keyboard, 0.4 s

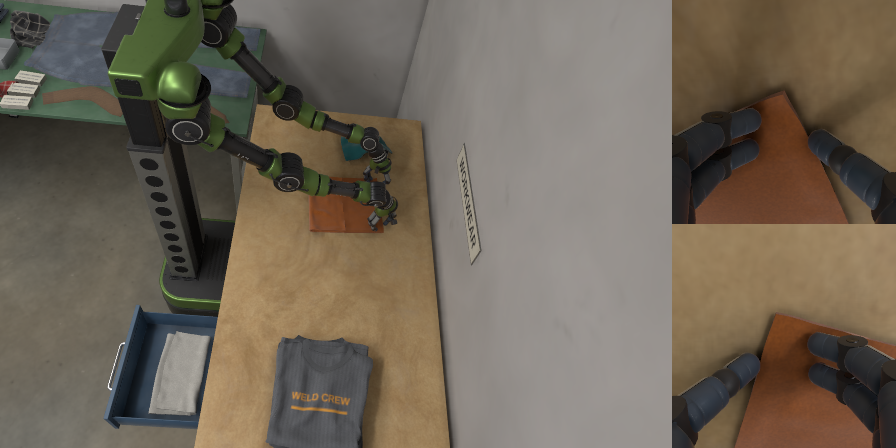R 343 1614 1123, -3 100 -2, -90 -4 -43, 32, tips 0 -25 146, 12 24 146, -12 24 146. L 333 1614 1341, -2 100 2, 89 3 -45, 32, tips 0 25 145, 12 -24 146, -12 -24 146. Base. Camera 2432, 8 82 57, 99 -10 0

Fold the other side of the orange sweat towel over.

R> a3 f1 s1 x11 thumb 0 6 0 index 0 -6 0 middle 0 -5 0 L> a2 f2 w1 x9 thumb 0 -4 0 index 0 5 0 middle 0 4 0
